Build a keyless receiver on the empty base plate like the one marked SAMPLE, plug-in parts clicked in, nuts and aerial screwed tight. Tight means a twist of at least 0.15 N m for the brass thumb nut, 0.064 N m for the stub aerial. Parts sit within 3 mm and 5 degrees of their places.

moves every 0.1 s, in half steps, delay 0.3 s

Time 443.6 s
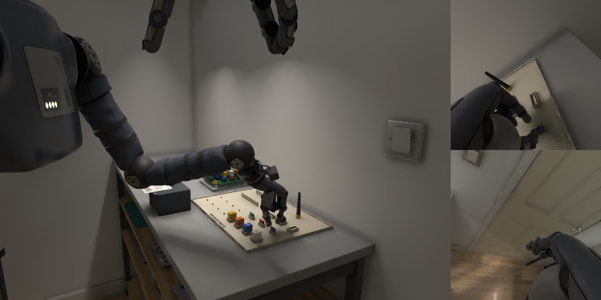C512 R493491323500600500600500505096t515488623i521606624m504606625r487607622l472604602e439475253 L529595440500600500415500447006t515469624i516438626m506457574r490460566l478461560e435564459

hold
Lt500497500i500504500
Lt500496500i500505500
Li500505500
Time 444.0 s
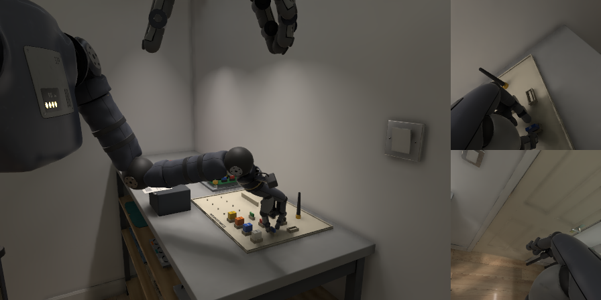C512 R493491323500600500600500505096t515488623i521606624m504606625r487607622l472604602e439475253 L529597440500600500415500447006t515469624i516438626m506457574r490460566l478461560e435564459

Lt500496500i501506500
Lt500497500i501506500
Lt500497500i501506499
Lt500499500i500502499
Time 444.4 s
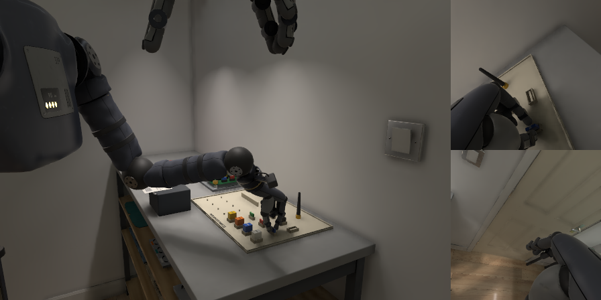C512 R493491323500600500600500505096t515488623i521606624m504606625r487607622l472604602e439475253 L529597440500600500415500447000t515465624i516443626m506457574r490460566l478461560e435564459

Lt501495499i501506498m500500499
Lt501490497i501510497m500500497r500500497l501500498
Lt501487495i502513495
Lm500500497r500500497l501500497
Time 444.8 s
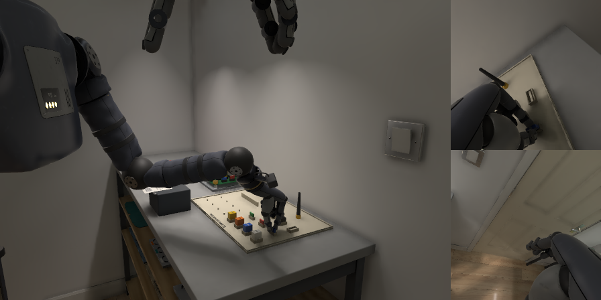C512 R493491323500600500600500505096t515488623i521606624m504606625r487607622l472604602e439475253 L529597440500600500415500447000t515464624i516446626m506457574r490460566l478461560e435564459

Lt501487496i502514495m500500497r500500497
Lm500500497r500500497l501500498
Lm500500497r500500497l500500498
Lm500500497r500500497l500500498
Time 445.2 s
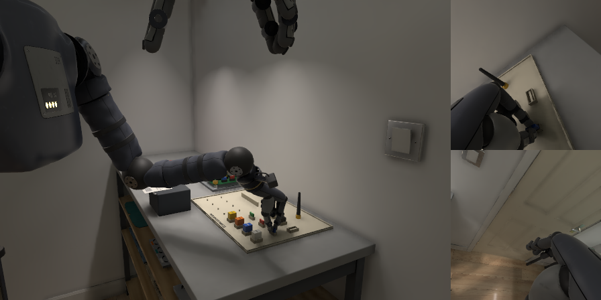C512 R493491323500600500600500505096t515488623i521606624m504606625r487607622l472604602e439475253 L529597440500600500415500447000t515462624i516447626m506457570r490460562l479460557e435564459

L499498502
L499480502m500500497r500499498l500499498
L494462505
L476446525
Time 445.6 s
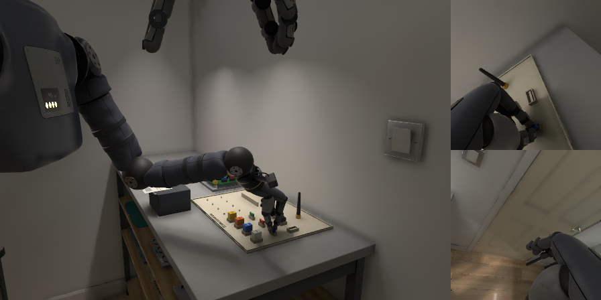C512 R493491323500600500600500505096t515488623i521606624m504606625r487607622l472604602e439475253 L529597440500600500415500447000t515462624i516447626m506457566r490460559l479460554e435564459

L456442545t502487495m500499498r499499498l500499498
L441450561501500498500
L434462571e447498563
L432472574m500499499r500498499e439494567
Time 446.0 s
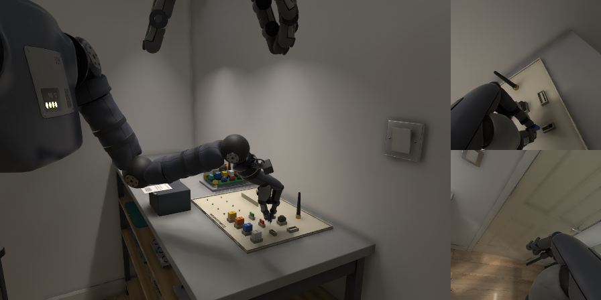C512 R493491322500600500600500505096t515488623i521606624m504606625r487607622l472604602e439475253 L524586445501600500416501446000t515462624i516447626m506456564r490459557l478459552e432564464

L432478574
L430480575503500500500
L429482574
L429486574501500498500
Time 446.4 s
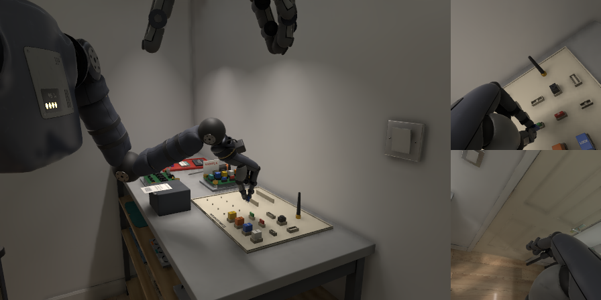C512 R493491323500600500600500505096t515488623i521606624m504606625r487607622l472604602e439475253 L509579461502600500415502447000t515462624i516447626m506455562r490457556l478459551e419563477

L429490577
L428492576
L429492574501500498500
L429494574
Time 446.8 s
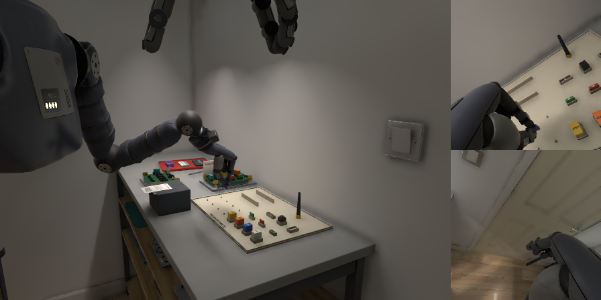C512 R493491323500600500600500505096t515488623i521606624m504606625r487607622l472604602e439475253 L495576476503600502415503447000t515462624i516447626m506455562r490457556l478459551e404560486

L428496576
L429498577503500500500
L429498577
L428500576501500498500
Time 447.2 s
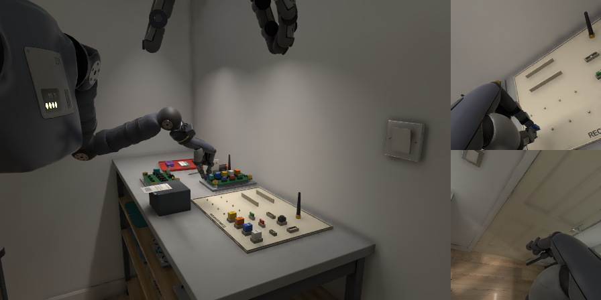C512 R493491323500600500600500505096t515488623i521606624m504606625r487607622l472604602e439475253 L479575492504600502415504447000t515462624i516447626m506455562r490457556l478459551e382551493

L428502576
L428504576501500498500
L429504577e445470471
L429504577503500500500e462500454
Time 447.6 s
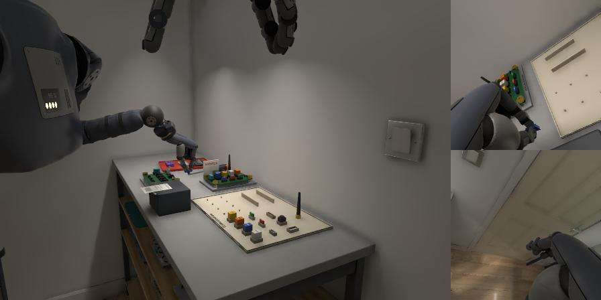C512 R493491323500600500600500505096t515488623i521606624m504606625r487607622l472604602e439475253 L461575511505600503415506447000t515462624i516447626m506455562r490457556l478459551e358540489

L429508577e475516451
L429512574501500498500e486518459
L429512574501500498500e494520465
L429516574e500516477
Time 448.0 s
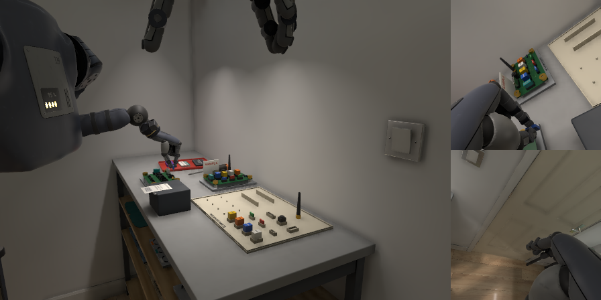C512 R493491323500600500600500505096t515488623i521606624m504606625r487607622l472604602e439475253 L445576528506600504415507448000t515462624i516447626m506455562r490457556l478459551e349538480

L432520574501500498500e496500492
L433528572e495492504
L437534567503500500500
L454536548
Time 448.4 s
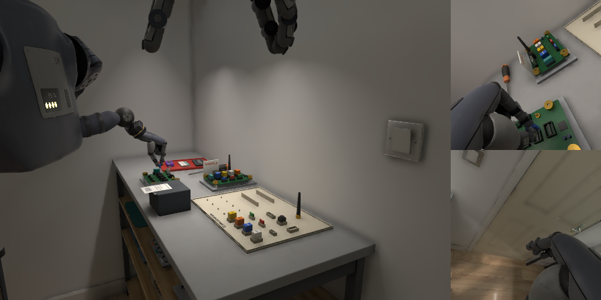C512 R493491323500600500600500505096t515488623i521606624m504606625r487607622l472604602e439475253 L429579544508600504415509448000t515462624i516447626m506455562r490457556l478459551e348540475

L474536528
L489522512
L498508503
hold
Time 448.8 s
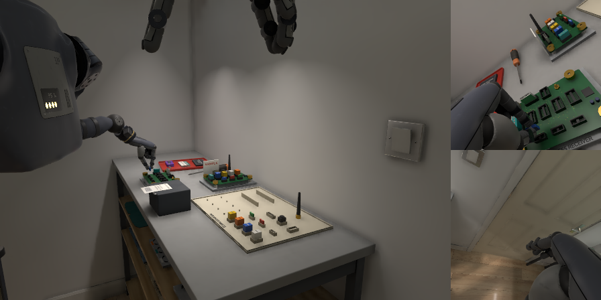C512 R493491323500600500600500505096t515488623i521606624m504606625r487607622l472604602e439475253 L419586554508600505415510448000t515462624i516447626m506455562r490457556l478459551e348539476

hold
L501504498501502498500
L501508498502504497500
L498508499
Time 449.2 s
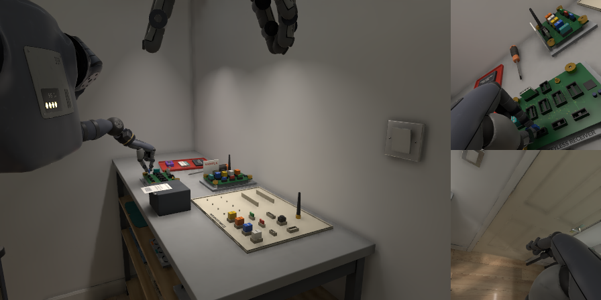C512 R493491323500600500600500505096t515488623i521606624m504606625r487607622l472604602e439475253 L418588555508600505415510448000t515462624i516447626m506455562r490457556l478459551e349540477

L498506499
hold
hold
hold
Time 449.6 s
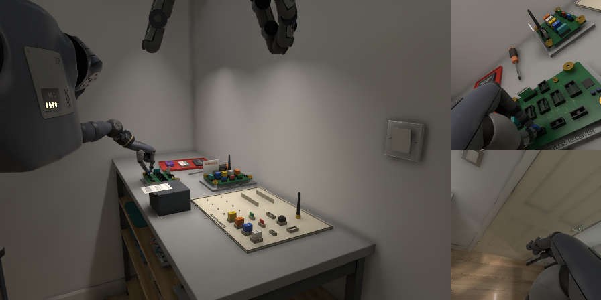C512 R493491323500600500600500505096t515488623i521606624m504606625r487607622l472604602e439475253 L418590555510599506415511449000t515462624i516447626m506455562r490457556l478459551e349541476

L500502500
hold
hold
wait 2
L499498502
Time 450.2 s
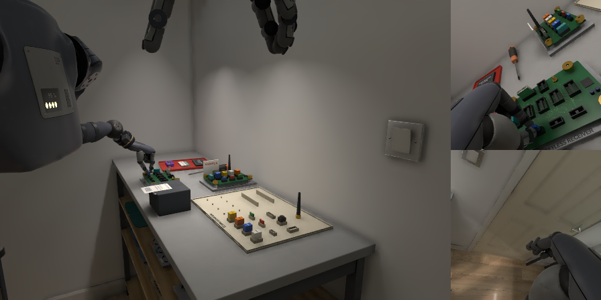C512 R493491323500600500600500505096t515488623i521606624m504606625r487607622l472604602e439475253 L418590555510599506415511449000t515462624i516447626m506455562r490457556l478459551e349541476

hold
hold
hold
L501500498
L501502498
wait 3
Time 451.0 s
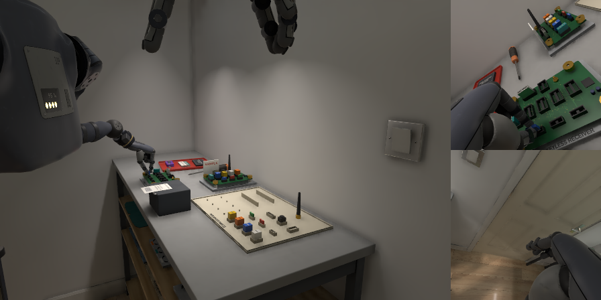C512 R493491323500600500600500505096t515488623i521606624m504606625r487607622l472604602e439475253 L418590555509599506415511449000t515462624i516447626m506455562r490457556l478459551e349541476

L500504500t503484494i503517493
L500508500
L500508500t503483494
Li501518492
hold
